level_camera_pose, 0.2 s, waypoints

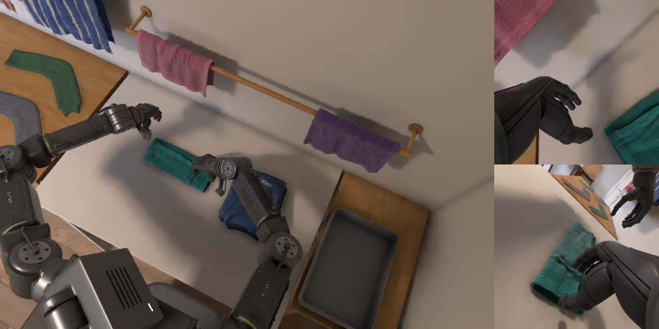R -57 1157 501, -9 99 5, -86 -10 50, 48, tips 13 9 105, 18 69 105, 4 70 106, -11 70 102, -23 72 92. L -229 1078 643, 2 100 4, -44 5 -90, 39, tips 12 -14 105, 18 -65 105, 3 -65 105, -11 -66 102, -23 -67 92. Base. Camera 1999, 7 90 43, 100 -8 0
R486789375491599505414490550048t500500500i500500500m500500500r500500500l500500500 L443769411502600504456505410039t500500500i500500500m500500500r500500500l500500500 B500500500

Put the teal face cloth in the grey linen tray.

R486791375491599504413490548048l500499500 Lt500499500r500501500
